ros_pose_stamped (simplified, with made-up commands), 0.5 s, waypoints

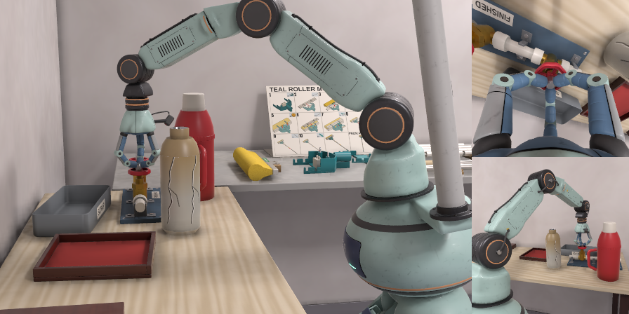R 547 -192 905, 0 0 -100, 1 100 0, 12, tips 0 -14 132, 13 7 132, -12 7 132. Base. Camera 373 1413 1227, -5 -98 -18, -100 5 0
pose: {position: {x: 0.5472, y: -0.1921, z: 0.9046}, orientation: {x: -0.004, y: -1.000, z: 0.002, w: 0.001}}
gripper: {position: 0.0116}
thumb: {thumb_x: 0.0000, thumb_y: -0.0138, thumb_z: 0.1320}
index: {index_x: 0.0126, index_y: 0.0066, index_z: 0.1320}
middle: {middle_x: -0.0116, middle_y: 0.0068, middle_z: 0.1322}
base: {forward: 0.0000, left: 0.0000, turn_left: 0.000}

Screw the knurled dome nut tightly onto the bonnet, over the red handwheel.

pose: {position: {x: 0.5471, y: -0.1918, z: 0.9039}, orientation: {x: -0.513, y: -0.858, z: 0.002, w: 0.001}}
gripper: {position: 0.0000}
thumb: {thumb_x: 0.0000, thumb_y: -0.0084, thumb_z: 0.1289}
index: {index_x: 0.0049, index_y: 0.0029, index_z: 0.1268}
middle: {middle_x: -0.0041, middle_y: 0.0019, middle_z: 0.1266}
base: {forward: 0.0002, left: -0.0002, turn_left: 0.001}
